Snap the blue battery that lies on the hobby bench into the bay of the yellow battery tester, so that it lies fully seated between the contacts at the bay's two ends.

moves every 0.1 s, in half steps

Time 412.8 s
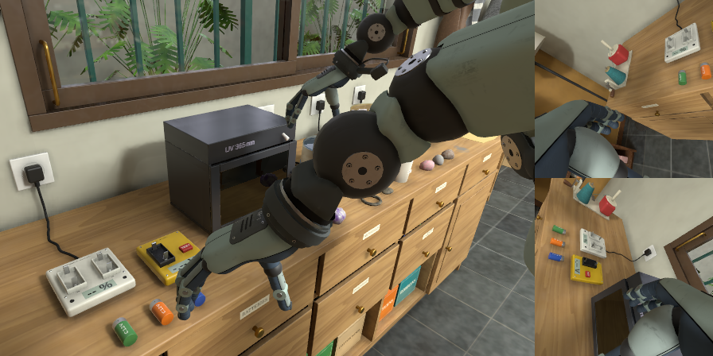C527 R530561437500600500400500505081t513490603i518589604m503590605r489590602e584486386 L498573328500600500600500495081t513510603i518411604m503411605r489410602e569491285

R502498499 L502498499
Rm500499500
Ri498500500m500484499r500491501
Ri496500500m500463488r500464495
Ri496500500m501453468r502446473
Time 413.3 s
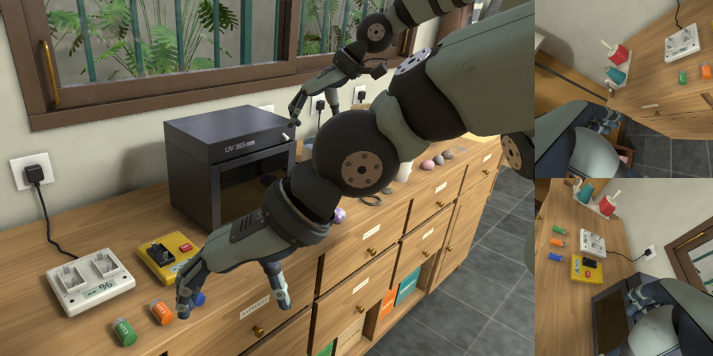C527 R530561437501600500400501505073t513490603i515589604m503562599r489566601e584486386 L498573328500600500600500495081t513510603i518411604m503411605r489410602e569491285

Ri497500500m502464463r502456456
Rm501484473r502480460
Rm501496488
Rm500498494r500500493
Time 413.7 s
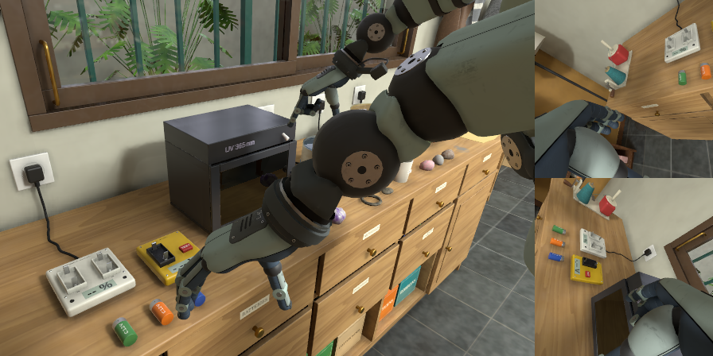C527 R530561437501600500400501505061t513489603i513589604m505537567r491534558e584486386 L498573328500600500600500495081t513510603i518411604m503411605r489410602e569491285

Rm500500496r500500497
R489502487503496501500t500503501i500497501m500500497
R467506470505492502500t500507501i500493501r500500499
R446514454510488505500t500510501i500490501 L503500497
